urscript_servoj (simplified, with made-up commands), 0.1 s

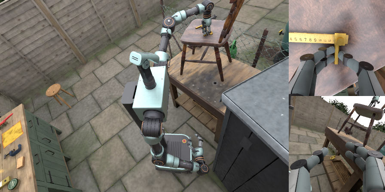R joints -9 12 75 -84 106 129, 274 -99 87, -23 97 1, 87 20 44, 39, tips 0 -28 145, 12 28 147, -12 27 147. L joints -13 116 63 -61 89 -89, 409 682 458, 0 0 -100, 43 -90 0, 5, tips 0 10 145, 12 -11 146, -12 -11 146. Torso joints 855. Camera 310 -586 1334, -31 56 -77, 95 15 -28
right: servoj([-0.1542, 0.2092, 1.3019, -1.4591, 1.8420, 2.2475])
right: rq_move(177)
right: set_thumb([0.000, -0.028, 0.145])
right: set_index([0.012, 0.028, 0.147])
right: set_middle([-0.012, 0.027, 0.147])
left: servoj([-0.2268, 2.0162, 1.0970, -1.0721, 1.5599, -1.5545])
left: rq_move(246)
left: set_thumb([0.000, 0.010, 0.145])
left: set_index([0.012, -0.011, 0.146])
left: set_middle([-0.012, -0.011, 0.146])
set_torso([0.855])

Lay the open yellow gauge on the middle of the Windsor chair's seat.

right: servoj([-0.1540, 0.2095, 1.3009, -1.4591, 1.8422, 2.2469])
right: rq_move(175)
right: set_thumb([0.000, -0.029, 0.145])
right: set_middle([-0.012, 0.028, 0.147])
left: servoj([-0.2257, 2.0200, 1.0934, -1.0670, 1.5644, -1.5568])
left: rq_move(255)
left: set_thumb([0.000, 0.011, 0.145])
